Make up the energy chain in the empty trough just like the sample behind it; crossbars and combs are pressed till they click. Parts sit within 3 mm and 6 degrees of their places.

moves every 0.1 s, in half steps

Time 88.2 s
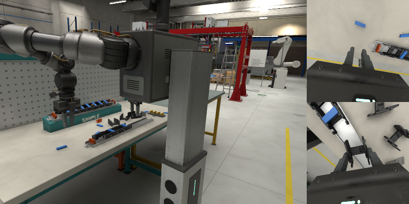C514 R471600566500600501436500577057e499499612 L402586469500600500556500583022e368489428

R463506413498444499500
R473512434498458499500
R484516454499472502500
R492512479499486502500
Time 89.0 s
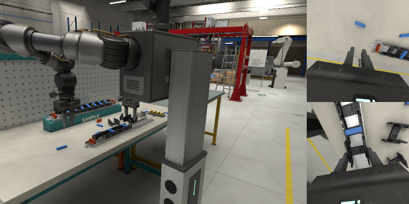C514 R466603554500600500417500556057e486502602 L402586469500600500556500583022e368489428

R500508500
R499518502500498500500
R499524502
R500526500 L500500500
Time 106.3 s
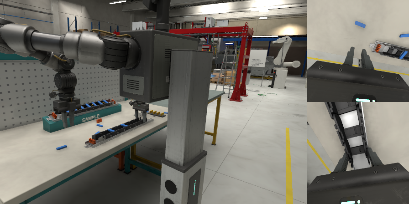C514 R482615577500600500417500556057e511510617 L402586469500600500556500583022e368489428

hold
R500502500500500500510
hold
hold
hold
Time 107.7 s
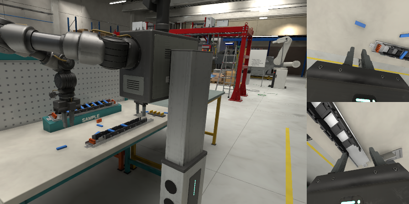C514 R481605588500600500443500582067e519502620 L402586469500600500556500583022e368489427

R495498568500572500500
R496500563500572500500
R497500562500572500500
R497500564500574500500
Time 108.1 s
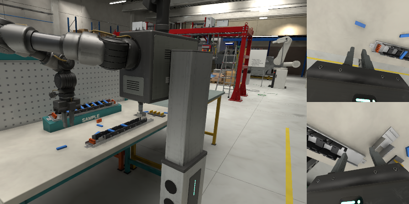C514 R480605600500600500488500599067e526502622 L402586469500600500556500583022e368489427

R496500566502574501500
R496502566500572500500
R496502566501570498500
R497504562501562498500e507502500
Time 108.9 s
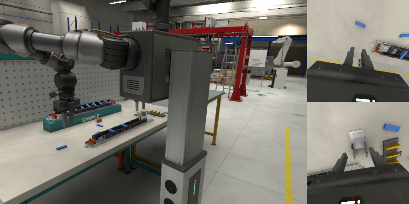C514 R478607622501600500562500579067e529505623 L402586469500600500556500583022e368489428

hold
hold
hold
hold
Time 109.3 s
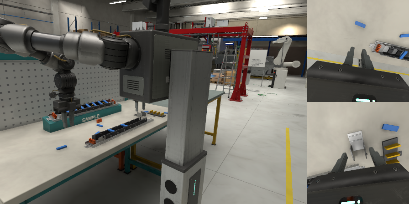C514 R478608623501600500564500577067e529505623 L402586469500600500556500583022e368489428

R500516500
R500530500
R500538500
R500532500
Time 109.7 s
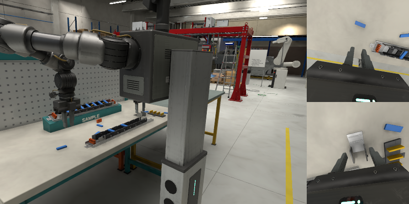C514 R478612623501600500564500577067e528508622 L402586469500600500556500583022e368489428

R500524500
R500514500
R500508500
hold
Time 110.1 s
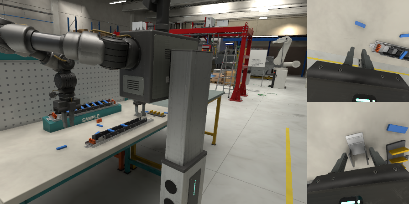C514 R478615623501600500564500577067e527510622 L402586469500600500556500583022e368489428

hold
R500498500500500500472
hold
hold
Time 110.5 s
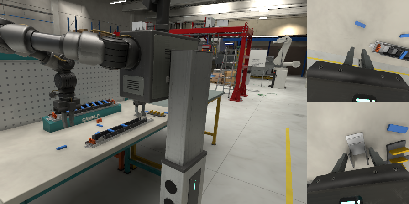C514 R478616623501600500564500577057e527510622 L402586469500600500556500583022e368489428

hold
hold
hold
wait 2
R500478500
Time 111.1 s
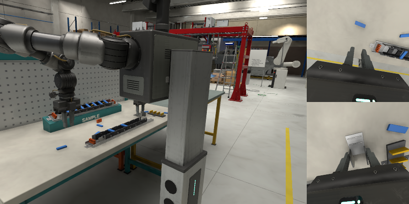C514 R478615623501600500564500577049e527510622 L402586469500600500556500583022e368489428

R502454497500506500500
R504434486502528501500
R509432470500552500500
R513446454500568500500
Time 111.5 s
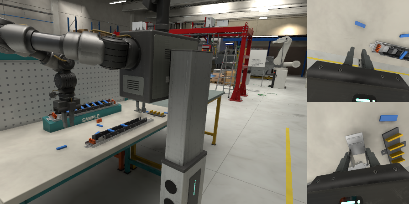C514 R479604619500600500579500561049e531505623 L402586469500600500556500583022e368489428

R516462444500572500500e517486503
R519482436500574500500e511496502
R518490438500574500500
R521494437500576500500
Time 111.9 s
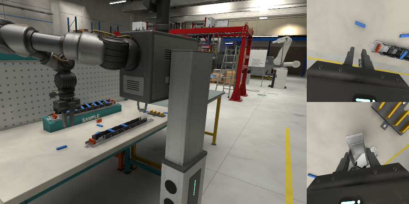C514 R483601608500600501599500517049e534504624 L402586469500600500556500583022e368489427

R519496439500574500500
R521500437500574500500
R519502436498572499500
R518506438498566499500
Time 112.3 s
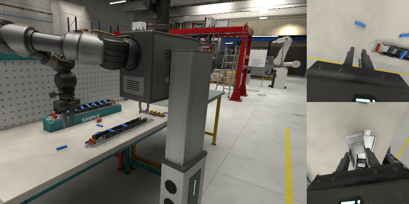C514 R487601596500600500595500469049e535507623 L402586469500600500556500583022e368489427

R516508444500556500500
R511512457500542500500e489514498
R509514470500530500500e489508498
R505512484500516500500
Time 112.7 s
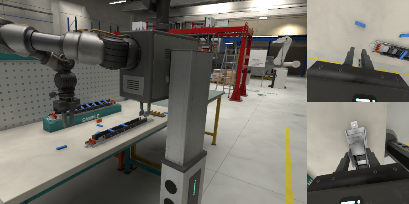C514 R489604589500600500584500445049e532510623 L402586469500600500556500583022e368489428

hold
hold
hold
R500504500
R500510500500502500500
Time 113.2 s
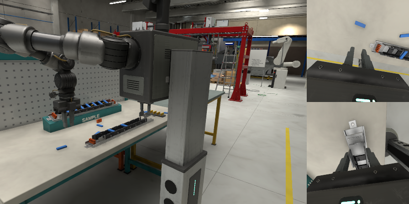C514 R489605588500600500583500444049e532510623 L402586469500600500556500583022e368489428

R500518500
R500522500
R500526500
R501526498
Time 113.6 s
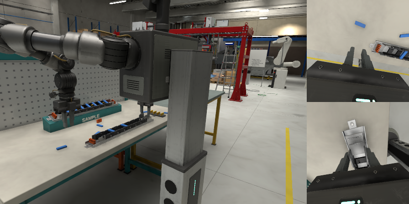C514 R489609588500600500583500444049e532513622 L402586469500600500556500583022e368489428

R501526498
R500522500
R500518500
R500512500
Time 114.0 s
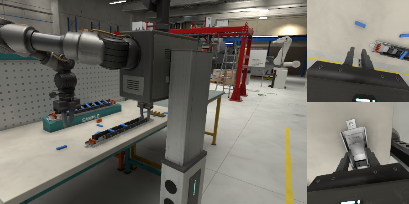C514 R489614588500600500583500444049e532517622 L402586469500600500556500583022e368489428

R500508500
R500504500
hold
hold
R500502500500500500510
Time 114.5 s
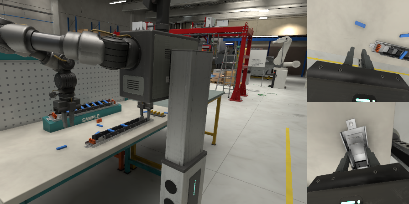C514 R489614588500600500583500444049e532517621 L402586469500600500556500583022e368489428

R500502500500500500509
hold
hold
hold
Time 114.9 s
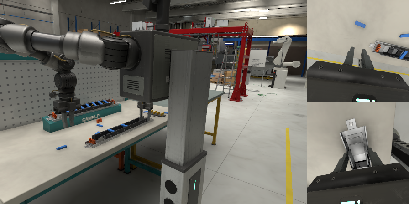C514 R489615588500600500583500444058e532518621 L402586469500600500556500583022e368489428

hold
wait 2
R500480500
R502460504500496500500
R506448528500478500500
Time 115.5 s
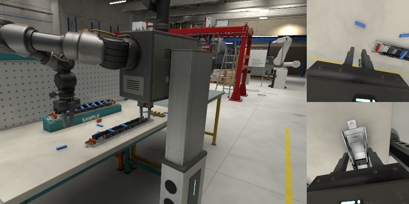C514 R489610589500600500584500445058e532516622 L402586469500600500556500583022e368489428

R514454553500458500504
R519470576500440500500
R520486584500434500500e548468507
R520496584500430500500
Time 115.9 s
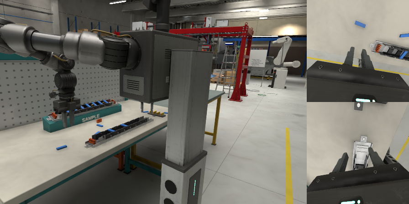C514 R492605603500600500598500480062e541509624 L402586469500600500556500583022e368489427

R519498583500428500500
R519500576500430500500
R516500576500430500500
R518500577500430500500
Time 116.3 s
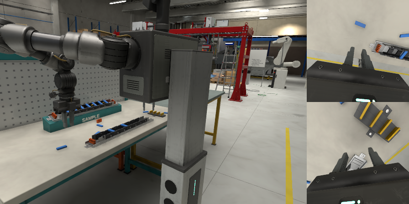C514 R495605618500600499596500526062e547506624 L402586469500600500556500583022e368489427

R518500577500428500500
R519502578502430501500
R519502578502432501500
R517506574502440501500e496490502
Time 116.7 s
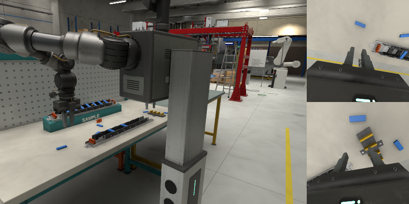C514 R499605633500600500575500566062e550505624 L402586469500600500556500583022e368489427

R514512563500450500500
R510518549500462500500
R508520533500472500500
R505514515502484501500
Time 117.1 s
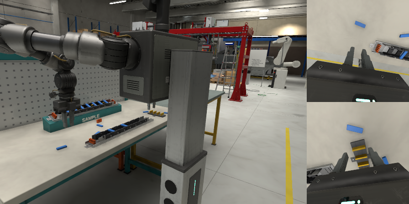C514 R501609641500600499557500582062e548504624 L402586469500600500556500583022e368489427

R501506506
hold
hold
hold
R500514500
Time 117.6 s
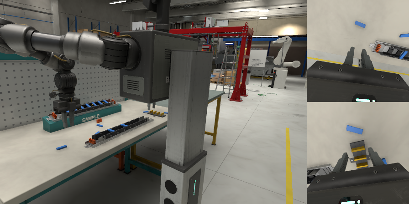C514 R501609642500600500556500583062e548505624 L402586469500600500556500583022e368489427

R502526501
R502532501
R500528500
R501520498
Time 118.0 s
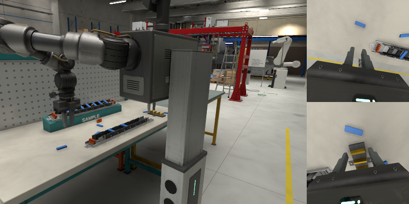C514 R501614642500600500556500583062e546508624 L402586469500600500556500583022e368489427

R500514500
hold
hold
R501500498
R501500498500500500472
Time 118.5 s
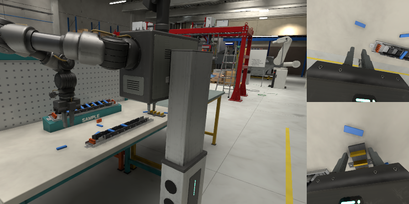C514 R501616642500600500556500583062e546509624 L402586469500600500556500583022e368489427

hold
hold
hold
hold
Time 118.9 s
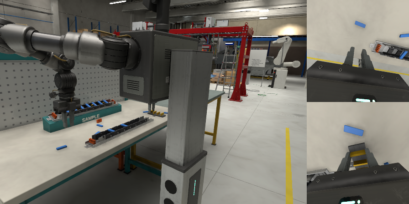C514 R501616642500600500556500583043e546509624 L402586469500600500556500583022e368489427

R500500500
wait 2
R500476500
R497450493
R485428472
R472428442
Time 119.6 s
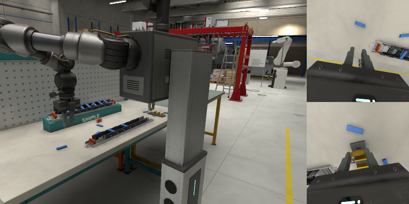C514 R500611641500600500556500583043e548505624 L402586469500600500556500583022e368489428

R459446415
R449470397e466486502
R444490387e445492501
R444498387498500499500e437500498
